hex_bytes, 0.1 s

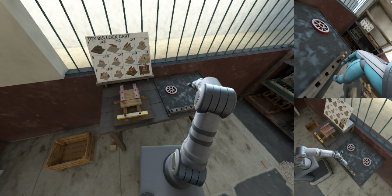R 401 572 474, 0 100 0, 94 0 33, 23, tips 13 14 105, 13 64 106, 5 36 62. Base. Camera 1448, 0 76 65, 100 0 0

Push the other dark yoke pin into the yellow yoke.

7FD8F4856806804855B5A800800800800800800800800800800800800
